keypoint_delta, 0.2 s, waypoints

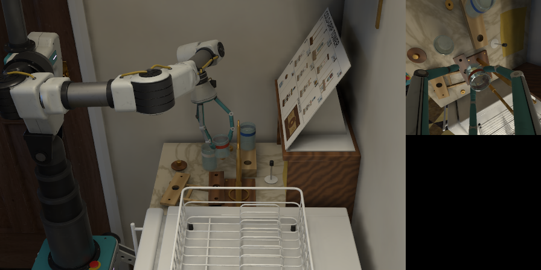R 6 966 1430, 25 94 -24, 55 -34 -76, 65, tips 0 -47 200, 31 17 200, -30 16 200. Base. Camera 1134, -2 55 84, 100 4 0

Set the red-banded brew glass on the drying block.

R514517520499496507503515543t500501500i486498498m514498498 B500500500
